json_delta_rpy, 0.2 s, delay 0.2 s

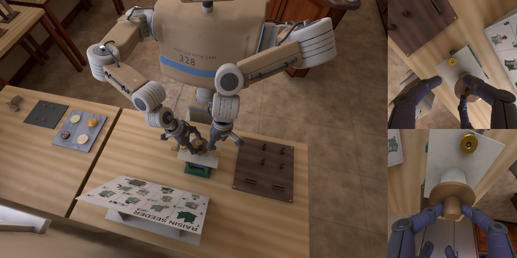R 397 55 200, -13 48 -87, -97 -26 0, 24, tips 0 -21 146, 0 19 147. L 398 130 246, -1 -1 -100, 84 -54 0, 32, tips 0 25 146, 0 -24 147. Base. Camera 706 143 913, -45 -15 -88, -25 97 -4

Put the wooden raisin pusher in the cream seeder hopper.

{"right": {"grip": 0.30, "thumb": {"thumb_x": 0.0, "thumb_y": 1.7, "thumb_z": -0.1}, "index": {"index_x": 0.0, "index_y": -1.1, "index_z": -0.1}}}
